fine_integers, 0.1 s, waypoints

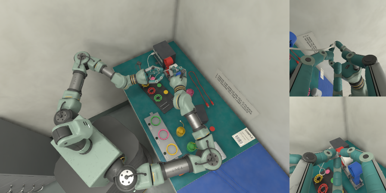R 642 -44 344, 72 67 -19, 42 -64 -64, 10, tips 0 -12 146, 12 7 145, -11 5 146. L 580 11 340, 77 -63 11, 6 25 97, 21, tips 0 18 146, 15 -9 147, -16 -9 146. Base. Camera 127 -326 1116, 31 35 -88, 64 -76 -8
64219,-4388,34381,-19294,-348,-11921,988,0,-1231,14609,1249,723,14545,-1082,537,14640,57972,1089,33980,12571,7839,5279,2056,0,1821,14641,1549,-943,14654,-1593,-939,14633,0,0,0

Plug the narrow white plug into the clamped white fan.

64205,-4314,34405,-19288,-285,-11872,0,0,-667,14376,896,480,14354,-576,-62,14353,60876,-68,33449,13011,6088,3722,2129,0,1805,14635,1536,-945,14657,-1581,-929,14641,-2,-5,-2
